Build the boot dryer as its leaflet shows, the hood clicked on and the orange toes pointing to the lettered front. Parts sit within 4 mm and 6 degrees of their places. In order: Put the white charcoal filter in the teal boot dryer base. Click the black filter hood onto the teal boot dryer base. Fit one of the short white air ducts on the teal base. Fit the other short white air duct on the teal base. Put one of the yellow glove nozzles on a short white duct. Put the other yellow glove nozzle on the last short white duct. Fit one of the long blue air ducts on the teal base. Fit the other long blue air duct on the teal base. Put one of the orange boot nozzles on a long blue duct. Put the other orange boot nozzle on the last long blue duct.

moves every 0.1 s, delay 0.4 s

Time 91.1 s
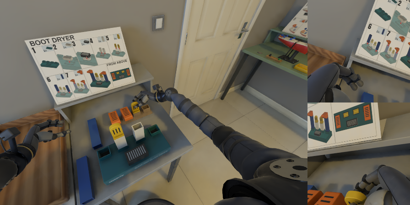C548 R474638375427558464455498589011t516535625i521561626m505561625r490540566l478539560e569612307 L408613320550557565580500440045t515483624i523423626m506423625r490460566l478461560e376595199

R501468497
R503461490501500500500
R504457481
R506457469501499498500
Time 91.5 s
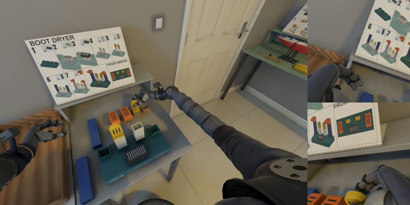C548 R474633374426558465455497589011t516535625i521561626m505561625r490540566l478539560e570612307 L408613320550557565580500440045t515483624i523423626m506423625r490460566l478461560e376595199

R506460459501499496500
R505465452501499495500
R504470448501498496500
R504475446501498496500
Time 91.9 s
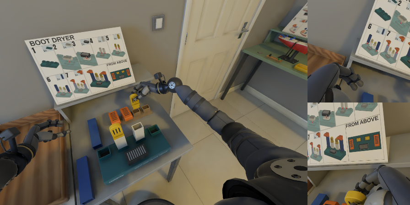C548 R476616369426558466456496590011t516535625i521561626m505560625r490540566l478539560e577608308 L408613320550557565580499439045t515483624i523423626m506423625r490460566l478461560e376595199

R504479446501498495500
R505485451501498496500
R506491459500499497500
R505498472500499498500e509496496
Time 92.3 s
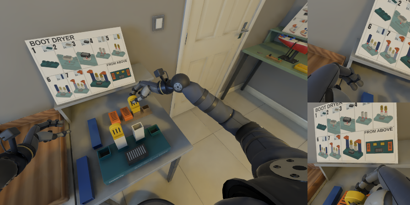C548 R478602348431564466454497589011t516535625i521561626m505560625r490540566l478539560e587604306 L408613320550557565580500439045t515483624i523423626m506423625r490460566l478461560e376595199

R504503483
R502504492
hold
hold
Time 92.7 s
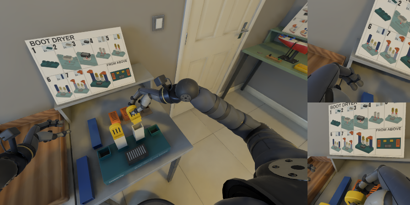C548 R480596328435568467453498588011t516535625i521561626m505560625r490540566l478539560e592602304 L408613320550557565580500439045t515483624i523423626m506423625r490460566l478461560e376595199

R501503501499499501500
R502505501498498502500
R502506501
R501506500
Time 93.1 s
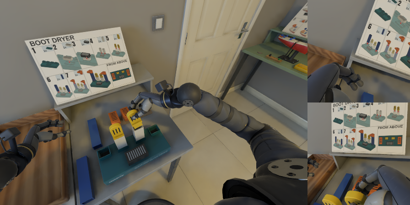C548 R481597325435568466453499588011t516535625i521561626m505560625r490540566l478539560e595602303 L408613320550557565580500440045t515483624i523423626m506423625r490460566l478461560e376595199

R500505500
R498502499
R497501498
R497500498500500501500
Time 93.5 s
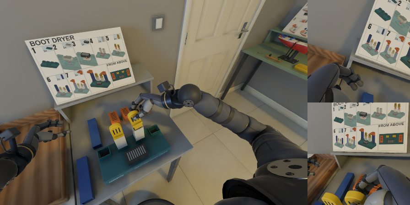C548 R482599325435567464451499587011t516535625i521561626m505560625r490540566l478539560e596602301 L408613320550557565580500440045t515483624i523423626m506423625r490460566l478461560e376595199

R500502500498500503500
R505504502497500506500
R508506504496500508500
R508508504496500508500
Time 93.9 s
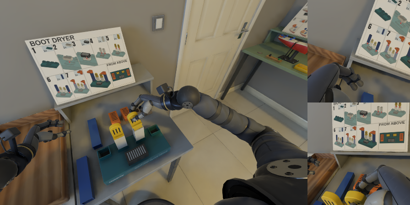C548 R481601325435567464451499587011t516535625i521561626m505560625r490540566l478539560e596603301 L408613320550557565580500440045t515483624i523423626m506423625r490460566l478461560e376595199

R506510503497500506500
R503512502
R501511501
R501508500
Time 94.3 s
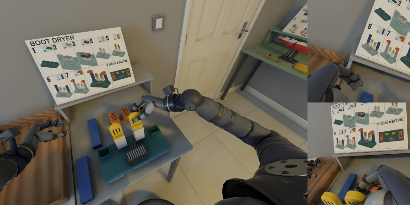C548 R483602326429559461451499587011t516535625i521561626m505560625r490540566l478539560e599604297 L408613320550557565580500439045t515483624i523423626m506423625r490460566l478461560e376595199

hold
hold
R500500500
hold
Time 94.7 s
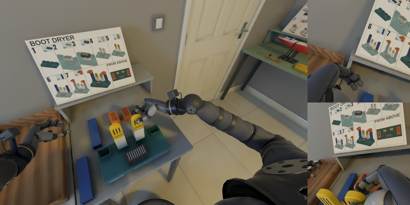C548 R484607326427555460451499587011t516535625i521561626m505560625r490540566l478539560e602604293 L408613320550557565580500440045t515483624i523423626m506423625r490460566l478461560e376595199

Rt498502499i500496499m499499500 L500500501500500501500t500504500i500496500m500497500
Rt499501500i500499500 L502502503501503504500t500509500i500490500m500491500
R501500501t500499500i500501500m500501500 L504503505501507509500
R501500501t500499500i500503500m501502500 L505504506501511514500
R501499501t500498500i499504500m501503500 L505504506501514518500
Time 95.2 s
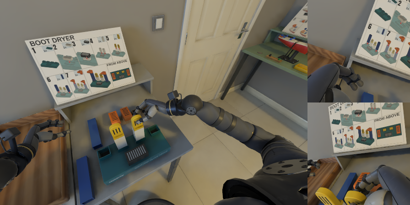C548 R484607326427555460451499587011t516535625i521561626m505560625r490540566l478539560e602604293 L408613320550557565580500440045t515483624i523423626m506423625r490460566l478461560e376595199

R501499500t500497500i499504500m500504500 L504505506502516521500
R501498500t500493499i501505500m500505500 L505505505502517522500
R504494502i502503500m501503500 L505506505502518522500
R508490504i502501500m501502500 L506506506502518522500
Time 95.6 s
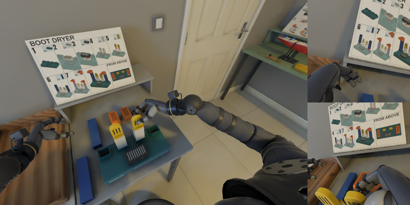C548 R484607327427555460451499587016t516532625i521563626m505563625r490540566l478539560e602604293 L409615322548564560571513430063t514492624i523414626m506414625r490460566l478461560e375594201

R511490507500501500500t499499500 L506507507502517523500
R515492510500503499500i501500500 L506508507502517523500
R521497513500507499500 L506509507502518522500
R528502516500511499500 L507510507502518522500
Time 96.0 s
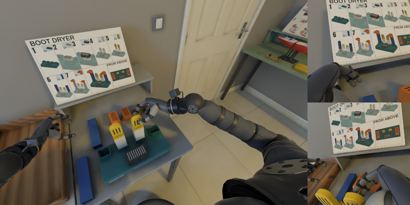C548 R486605327427555460451499587027t516526624i522568626m506567625r490540566l478539560e603603293 L411618324538577551542534416063t514492624i523414626m506414625r490460566l478461560e371589205

R537508517500514499500 L507510508502518523500
R544512517499515499500 L507510508502518523500
R547514515499516499500 L507511508502517522500
R546514512500516499500 L507512508502517522500
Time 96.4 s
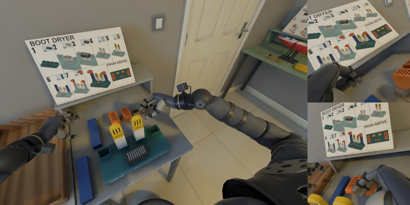C548 R493603332425556466458499591028t515525625i523568626m506568625r490540566l478539560e608598291 L413622327523586545505545411063t514492624i523414626m506414625r490460566l478461560e369585211

R540513508500514499500 L507512509502518522500
R534511506500512499500 L506513509502518523500
R525508506500508500500 L506514509502518523500
R516506505 L506514509502517522500
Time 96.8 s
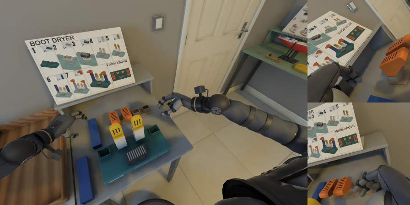C548 R512608340420557483480500598028t515525625i524568626m506568625r490540566l478539560e621587281 L416627331505590544466543416063t514492624i523414626m506414625r490460566l478461560e367582219

R508504503 L505515510502517522500e502490525
R503502501500501499500 L504517510502517522500e502489524
L503518510502515519500
L502520509501512515500
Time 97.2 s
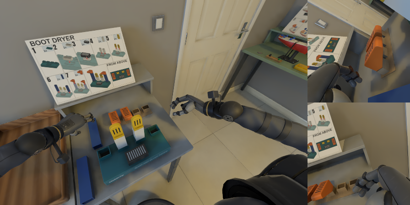C548 R525612343418557495495500600028t515525625i524568626m506568625r490540566l478539560e628579270 L418633335487586548433528431063t514492624i523414626m506414625r490460566l478461560e367578229

L500520508501508510500
L499517506500504505500
L500510503500501502500
L500503501
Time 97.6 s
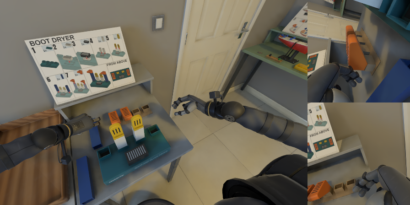C548 R527613344419558496495500600028t515525625i524568626m506568625r490540566l478539560e628578269 L419640340474579556413506450063t514492624i523414626m506414625r490460566l478461560e369574239

hold
hold
L499507501
L497514502500500499500
